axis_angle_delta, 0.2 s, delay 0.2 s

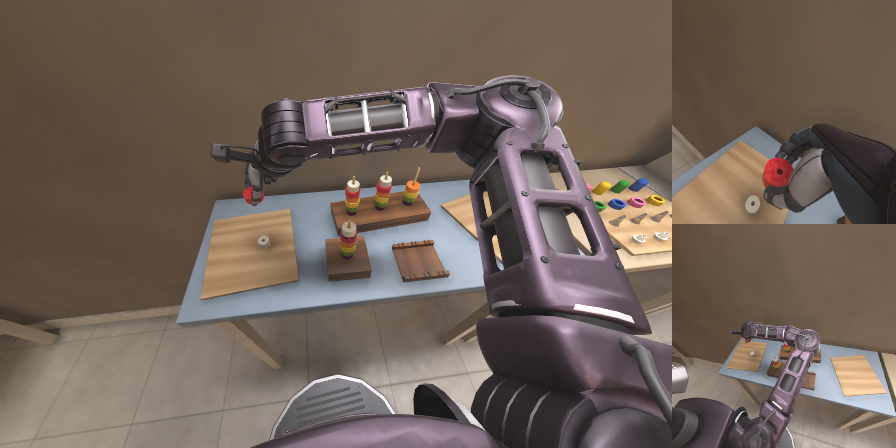R 494 75 1052, -5 38 -92, 99 12 0, 31, tips 13 17 105, 21 60 105, 5 61 105, -9 34 50, -18 34 45. Base. Camera 127 -18 1353, 64 -13 -76, -21 -98 0

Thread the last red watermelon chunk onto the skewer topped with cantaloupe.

position: 1.3 -10.3 -0.2; rotation: -0.08 0.03 -1.00 8.3; gripper: 1.6; thumb: 0.1 0.6 -0.1; index: 0.0 -0.4 -0.1; middle: 0.0 -0.2 -0.1; ring: 0.0 0.0 0.0; little: 0.0 0.0 0.0
base: 0.0 0.0 0.0
